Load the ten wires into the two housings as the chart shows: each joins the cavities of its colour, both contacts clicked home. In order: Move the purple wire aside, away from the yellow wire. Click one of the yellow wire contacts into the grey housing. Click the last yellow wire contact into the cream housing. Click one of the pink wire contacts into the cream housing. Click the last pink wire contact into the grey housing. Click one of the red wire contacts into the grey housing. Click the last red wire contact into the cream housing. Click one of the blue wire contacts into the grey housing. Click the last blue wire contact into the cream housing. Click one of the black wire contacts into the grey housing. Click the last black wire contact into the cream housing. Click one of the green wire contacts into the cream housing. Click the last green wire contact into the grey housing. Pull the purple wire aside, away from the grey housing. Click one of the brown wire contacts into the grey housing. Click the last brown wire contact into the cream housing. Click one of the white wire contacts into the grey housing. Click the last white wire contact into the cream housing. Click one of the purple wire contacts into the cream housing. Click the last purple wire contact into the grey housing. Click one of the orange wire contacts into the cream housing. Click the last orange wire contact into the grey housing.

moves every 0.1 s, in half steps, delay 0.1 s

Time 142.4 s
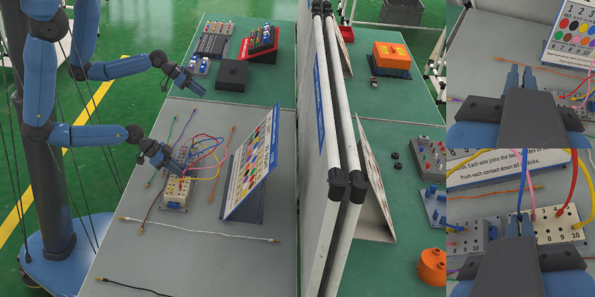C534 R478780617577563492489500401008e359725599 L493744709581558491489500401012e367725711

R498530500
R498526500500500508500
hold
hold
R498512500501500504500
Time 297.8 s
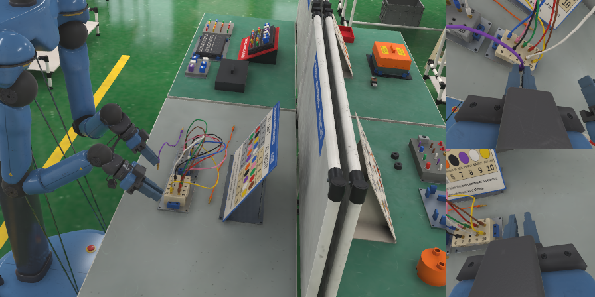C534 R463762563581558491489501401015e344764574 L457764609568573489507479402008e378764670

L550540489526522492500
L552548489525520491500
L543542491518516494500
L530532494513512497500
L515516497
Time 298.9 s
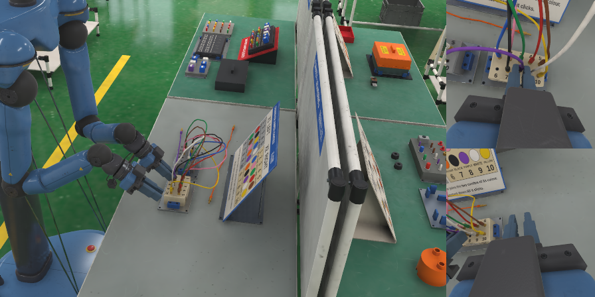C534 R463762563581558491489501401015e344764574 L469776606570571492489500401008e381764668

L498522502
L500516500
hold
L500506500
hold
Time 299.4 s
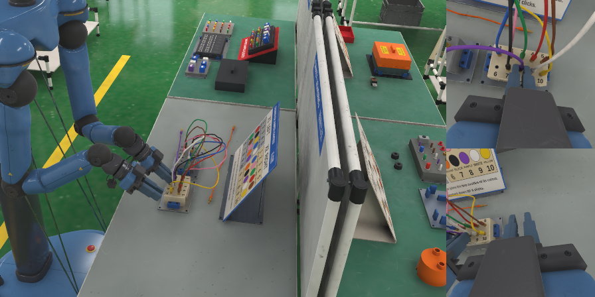C534 R463761563581558491489501401015e344764574 L469778606571570492489500401008e380764669

L500508500
L500512500502500502500
L498518500
L498526500501500504500
L498530500
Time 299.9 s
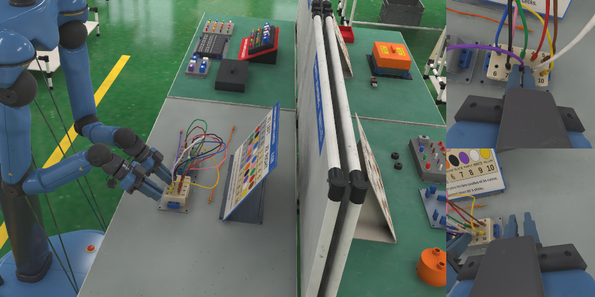C534 R463761563581558491489501401015e344764574 L469780606571570492489500401008e379764670

L500528500
hold
hold
L500512500
L500506500502502502510
L500504500500500502504
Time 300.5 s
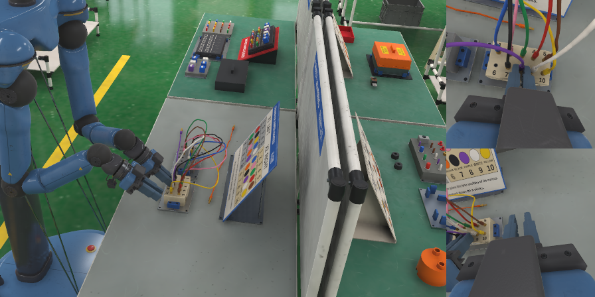C534 R463762563581558491489501401015e344764574 L469781606571570492489500401008e379764670

L500504500500500502500
hold
L496500501
L479484501
L460460503
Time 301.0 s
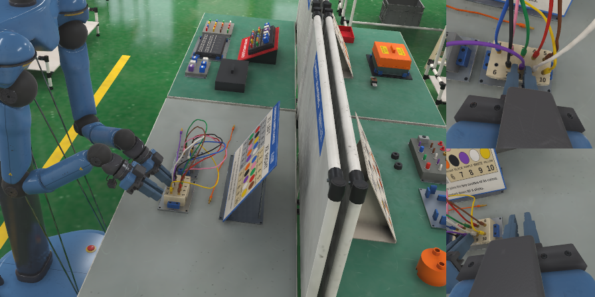C534 R463762563581558491489501401015e344764574 L467780606570571492489500401012e379764670

L454432502503502505500
L461408501507502508500
L477396503511506507500
L490398508516510503503
L499416522520516502500
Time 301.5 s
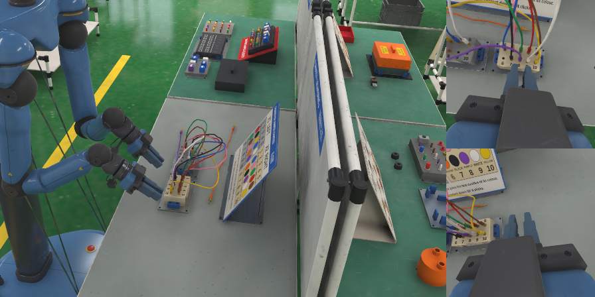C534 R463761563581558491489501401015e344764574 L458757608567574494484507402012e383763663

L503440540526522504500
L506466555528526502500
L508484563526526502500
L510500574526526502500
L510510582528526504500
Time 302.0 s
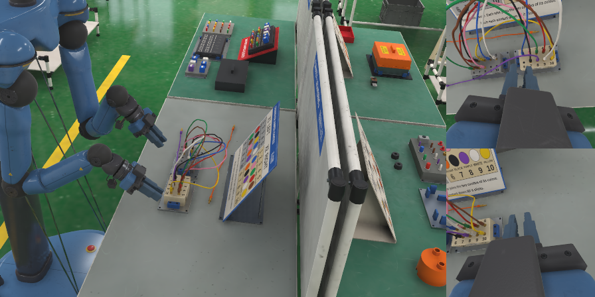C534 R463762563581558491489501401015e344764574 L460748623564577497461529413015e386763664

L513518587529524507500
L514522591529522508500
L514524593531522509500
L512526593531520509500
L511524590533516509500
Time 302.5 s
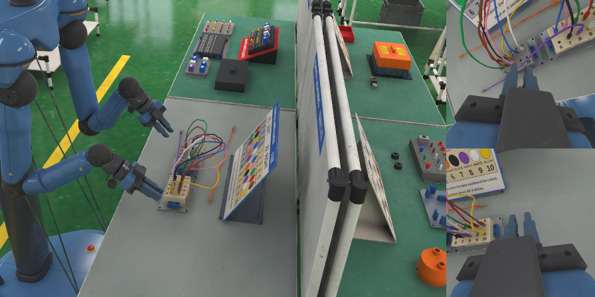C534 R463762563581558492489501401015e344764574 L463754648558581505440547435015e382764673

L511520590535514510500
L509516588535514510500
L509514586534512512500
L508512584534510514500
L508510584536510514500
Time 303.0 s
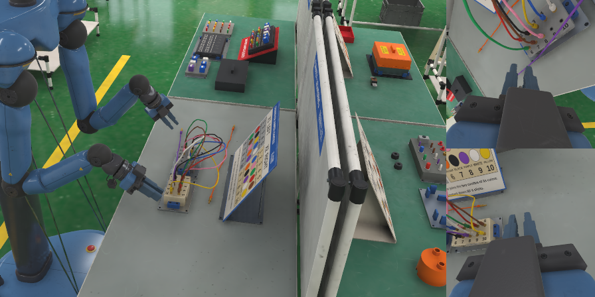C534 R463762563581558491489501401015e344764574 L466759672550583524427556460015e380765677

L508508582535508516500
L509506580533508518500
L509506578530510521500
L508508574530510523500
L507508569527508525500
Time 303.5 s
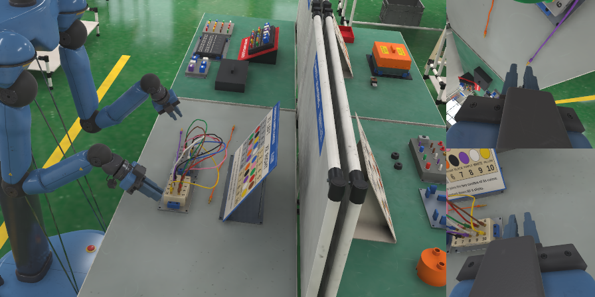C534 R463762563581558491489501401015e344764574 L468762694538581544414549484015e384764678

L506510563525508526500
L506514555524508528500
L506520548522508530500
L503526542520508531500
L503534533517508533500
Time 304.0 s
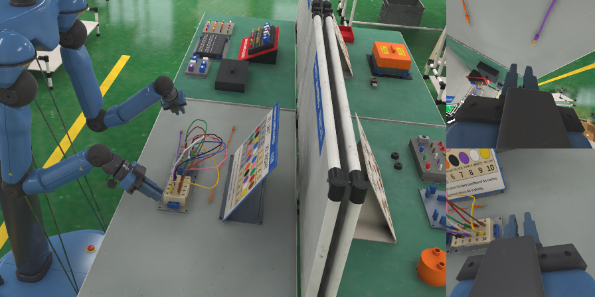C534 R463762563581558491489501401015e344764574 L469767709520579559403525499015e390763679

L501554521513506534500
L500570510510502531500
L498572502505502522500
L499562496503502513500
L499536496
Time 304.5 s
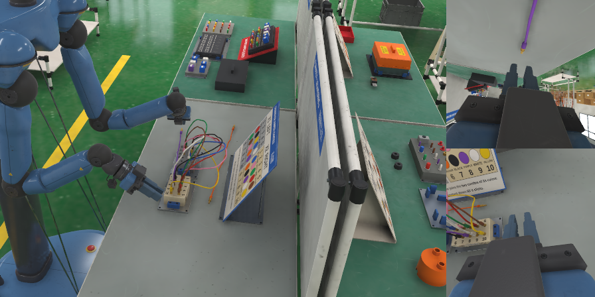C534 R463762563581558491489501401015e344764574 L469784712503576565400500504015e391763678

hold
hold
hold
L504522511
L506542520
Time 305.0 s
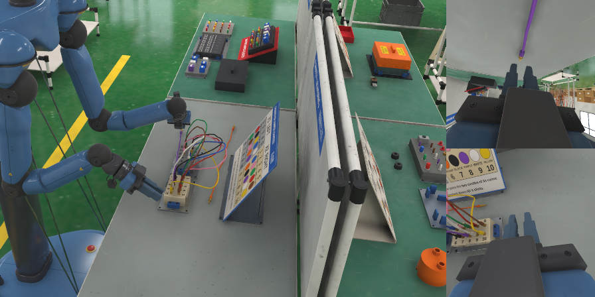C534 R463762563581558491489501401015e344764574 L469787712503576565400500504015e391763679

L503540515
L501528504
L498518500
L498512498
hold
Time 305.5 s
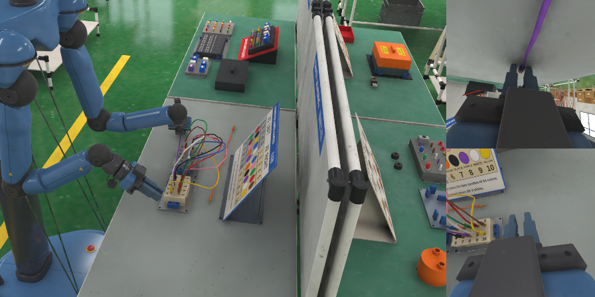C534 R463761563581558491489501401015e344764574 L470794714503576565400501504016e390763679

hold
L500504500498500502485
hold
hold
hold
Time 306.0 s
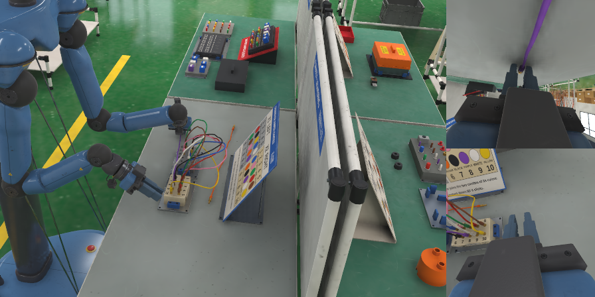C534 R463762563581558491489501401015e344764574 L470794714502576565400500504009e390763679

hold
hold
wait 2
L500480500496498491500
L500452498492496480500
L501424488492494474500
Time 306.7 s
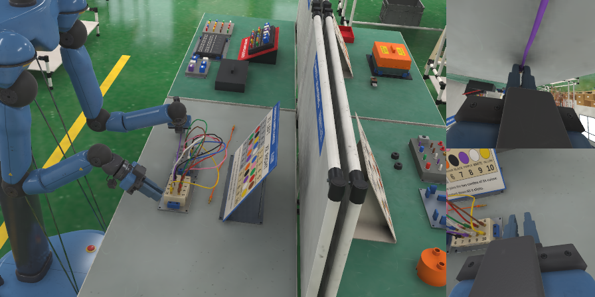C534 R463762563581558491489501401015e344764574 L470790714507578562400508502008e388764679

L501408476490490469500
L504404462489490467500
L507406452491490465500
L510410447494490464500
L510414447496492464500
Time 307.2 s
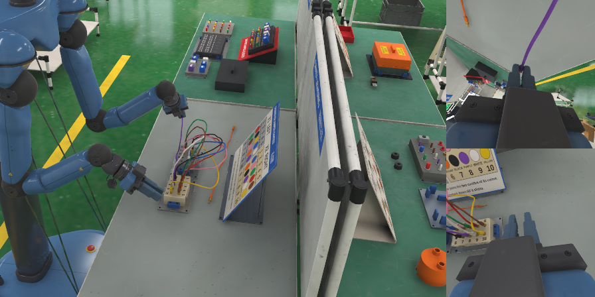C534 R463762563581558491489501401015e344764574 L471764703528577557408539492008e389763677

L510416447496496464500
L511416449496496462500
L513414452498494463500
L513412452498494463500
L513406452496496462500
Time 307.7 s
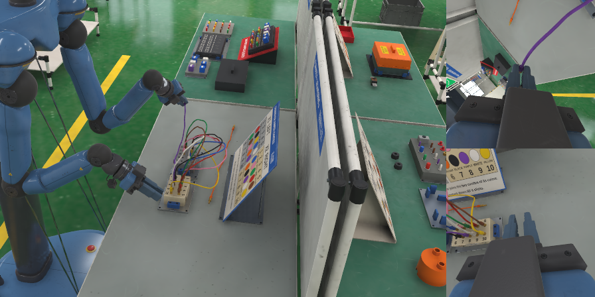C534 R463762563581558491489501401015e344764574 L474740689550565557428568486008e394762672

L512402454496494464500
L512400456493492466500
L512398456491492467500
L510400455491492467500
L506404454489490467500
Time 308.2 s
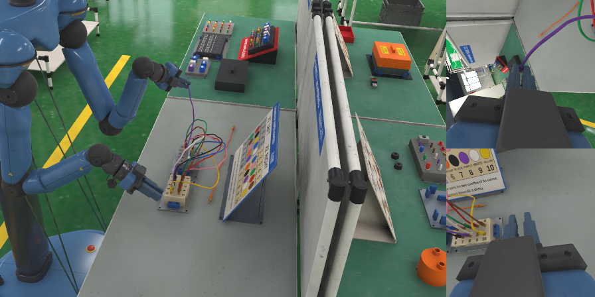C534 R463762563581558491489501401015e344764574 L478713676565550557455586477008e408755660

L502420453487490468500
L497440456482490469500
L495474460477488472500
L492506463472490477500
L486540470469492483500
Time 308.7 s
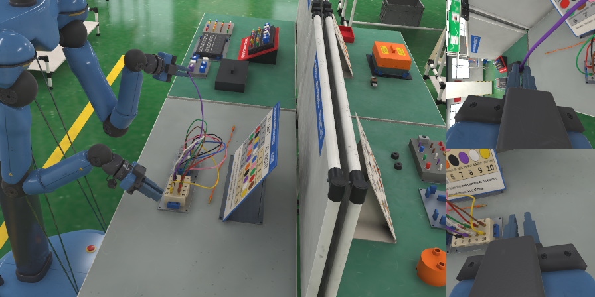C534 R463762563581558491489501401015e344764574 L477701664571542556482588456008e411750650

L481566473466494488500
L481588475464496494500
L479600477462496498500
L478606479463496502500
L480604479464498506500
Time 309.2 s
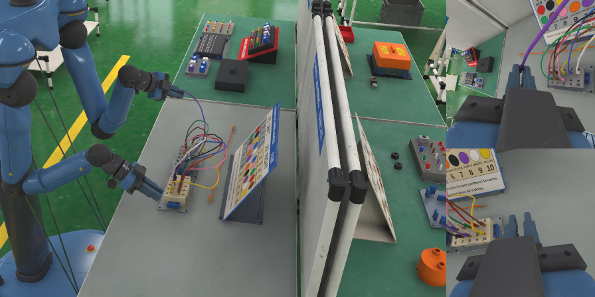C534 R463762563581558491489501401015e344764574 L472725657572555543490570429008e395760660

L484600480463498510500
L486594480462498512500
L488588479464498514500
L489584477464498513500
L492580472463500508500
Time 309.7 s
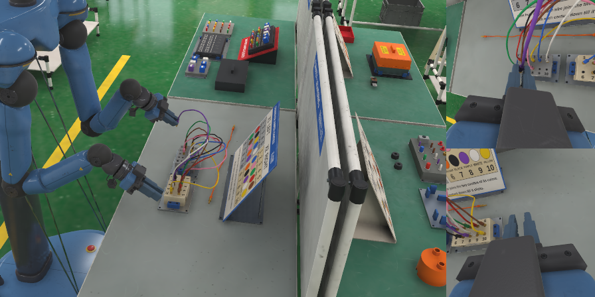C534 R463762563581558491489501401015e344764574 L468751652564573523487540409008e384764671

L496576470463500502500
L503568470462500494500
L508560473464500488500
L519552480469500483500
L525546489474500478500
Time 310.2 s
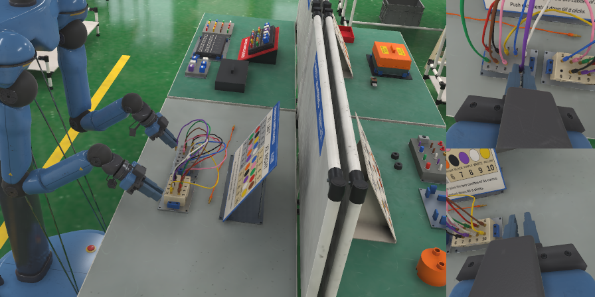C534 R463762563581558491489501401015e344764574 L470769644569573499488509401008e369765681

L526536495482500480500
L520522500489500485500
L512510501493502492500
hold
hold
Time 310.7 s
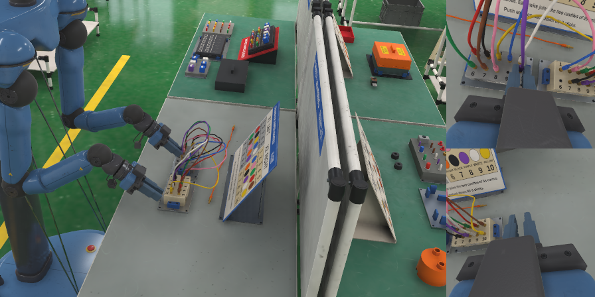C534 R463762563581558491489501401015e344764574 L474775644576564491488499401008e363765684

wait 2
L498502500
L498506502
L498516502
L498522500
L500516500
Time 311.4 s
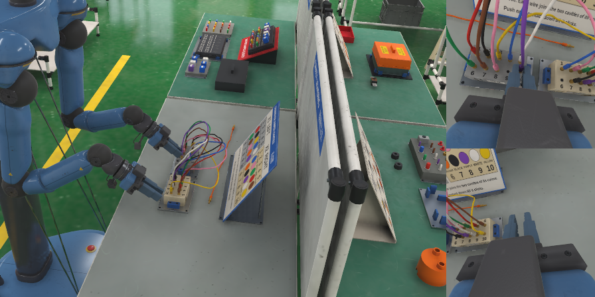C534 R463762563581558491489501401015e344764574 L474777644576564491488500401008e362764685

hold
L500506500
hold
L500506500
L500514500
L498524500501500504500
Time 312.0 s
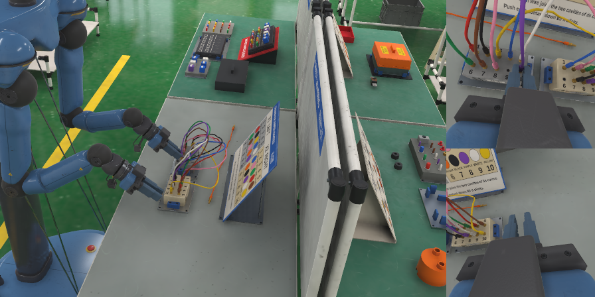C534 R463762563581558491489501401015e344764574 L474779644577564491488500401008e361764685

L498526500
L498530500501500506500
L498528500
hold
hold
L500512500501500506500
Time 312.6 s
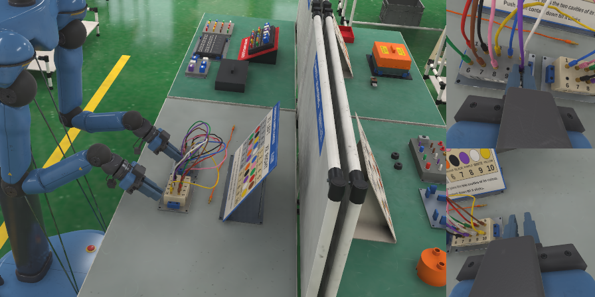C534 R463761563581558491489501401015e344764574 L474781644577563491489500401008e360764686

L500506500501500504510
L500504500500500502504
L500504500500500502500
hold
hold
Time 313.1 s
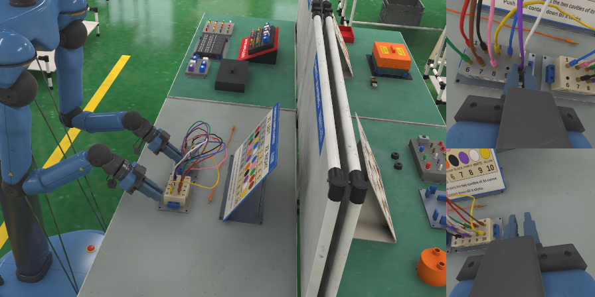C534 R463761563581558491489501401015e344764574 L473781644577564491489500401012e360764685

hold
L498496502
L481484502
L462468504
L456462506502500502500
L460464503501500504500
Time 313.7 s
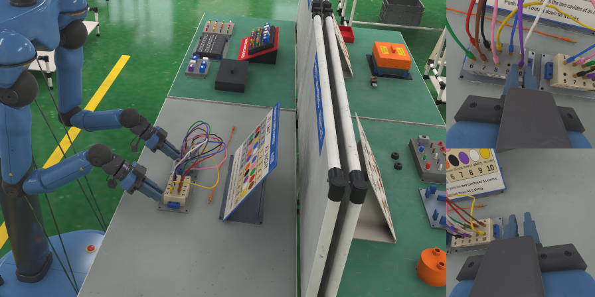C534 R463762563581558491489501401015e345764574 L468777645576564491489500401012e357764688

L477480501
L494494501500500502500
hold
hold
R500500500
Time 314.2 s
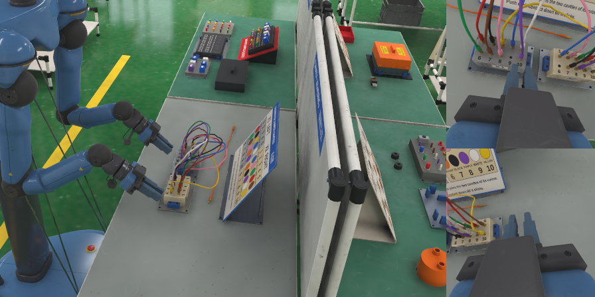C534 R463762563581558491489501401015e344764574 L464773645575566492489500401012e356763689

R500510500e500510500 L500510500e502510498
R500524500e500526500 L500524500e502526498
R500534500e500536500 L500534500e502536498
R500532500e500534500 L500532500e502536498
R500520500e500522500 L500520500e502522498
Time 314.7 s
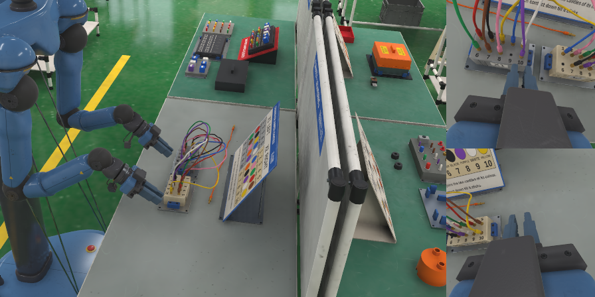C534 R463767563581558491489501401015e344770574 L464779645575566492489500401012e357770689

hold
hold
hold
L500502500
hold
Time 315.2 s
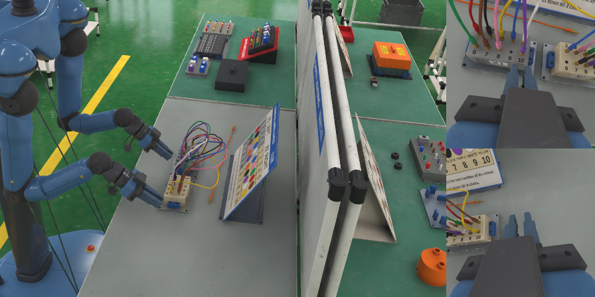C534 R463769563581558491489501401015e344771574 L464780645575566492489500401012e357771689

L499496512503504503504
L497490530508510508500
L495484548514516511500
L498480563519522515500
L502480572523524515500
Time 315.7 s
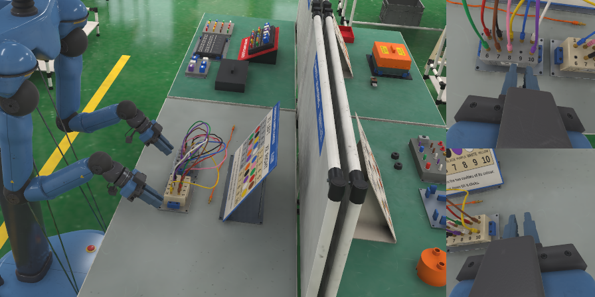C534 R463769563581558491489501401015e344771574 L463777655568573490477509403016e357771685

L506482573525524516500
L511482570525524516500
L514480567525524516500
L520482566526524514500
L527484563526524514500
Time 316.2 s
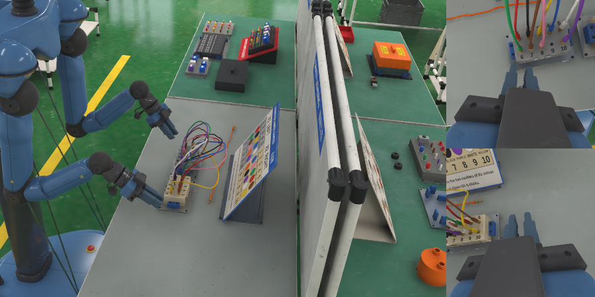C534 R463769563581558491489501401015e344771574 L466772674555583493452525416016e371773680

L534488561526524512500
L540494558526526512500
L546498553528526512500
L548500550528524510500
L551504548526524510500
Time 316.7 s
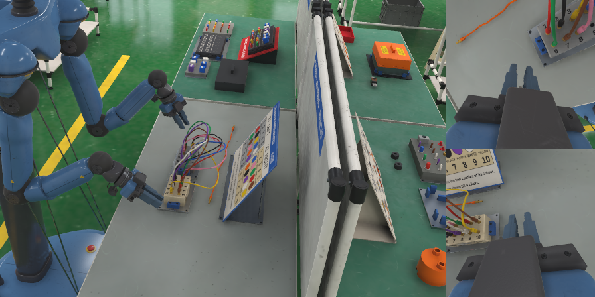C534 R463769563581558491489501401015e344771574 L478771689545589503431537438016e391770682

L553506547526524512500
L554506543526524514500
L557506539523524515500
L559506540523524515500
L561504540523524517500
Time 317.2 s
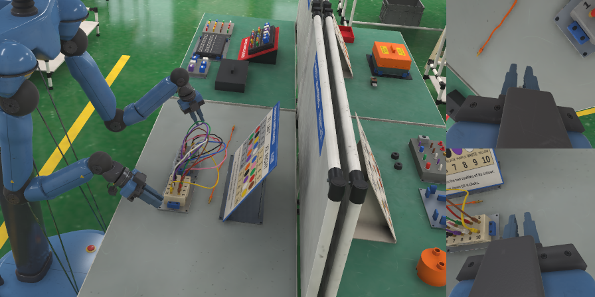C534 R463769563581558491489501401015e344771574 L493773701534593514414537465016e409764685

L562502543522522519500
L564498545522522519500
L568498546522522521500
L571498549522522521500
L571500549522522519500
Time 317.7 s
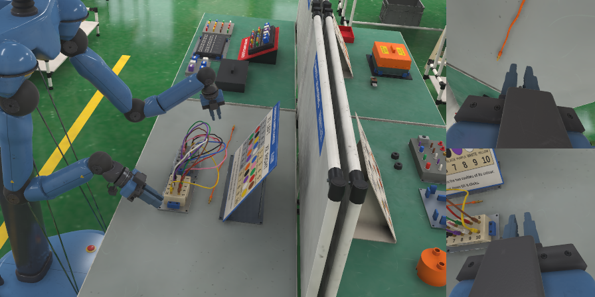C534 R463769563581558491489501401015e344771574 L511773714519594528403522492016e429752688

L568506546522522519500
L561518540522524519500
L550532534523524517500
L534546522519520515500
L514556509514514509500
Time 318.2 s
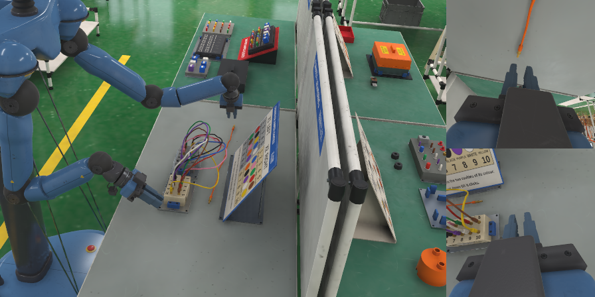C534 R463769563581558491489501401015e344771574 L526780725509590543401502515016e442738689

L502548500507510504500
L498524498
hold
hold
L505522507500498498500
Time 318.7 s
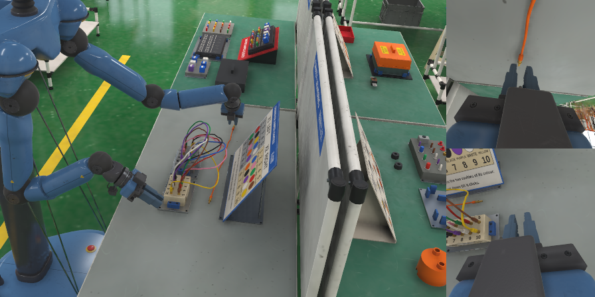C534 R463769563581558491489501401015e344771574 L526786725509588546402500519016e442739688

L507542514500496500500
L506540512
L503526505
L498518500
L498510500500500498500
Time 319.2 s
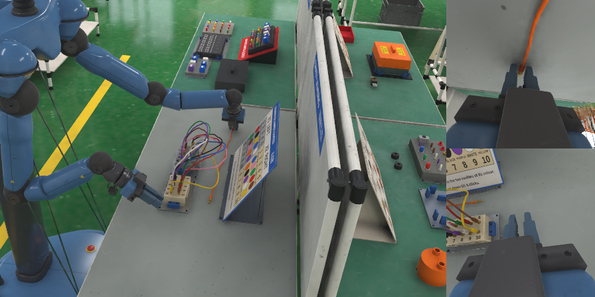C534 R463769563581558491489501401015e344771574 L527795727508588546402500518016e444736689

L500506500
hold
hold
L498506500500500500484
hold
